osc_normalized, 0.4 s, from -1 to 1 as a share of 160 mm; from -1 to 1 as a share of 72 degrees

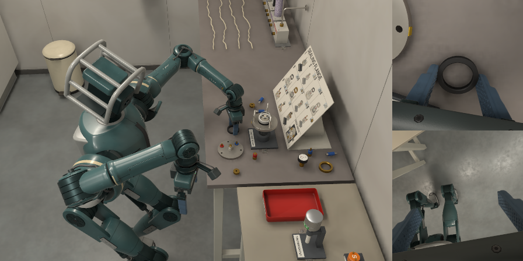R 388 -278 358, 0 0 -100, 0 -100 0, 110. L 416 390 14, 0 0 -100, -44 90 0, 55. Base. Camera 615 -1007 1337, -19 70 -69, 97 23 -3

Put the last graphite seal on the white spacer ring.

[0.000, 0.000, 0.000, 0.000, 0.000, 0.000, -1.00, -0.001, 0.000, 0.169, 0.000, 0.000, 0.000, 0.19, 0.000, 0.000, 0.000]
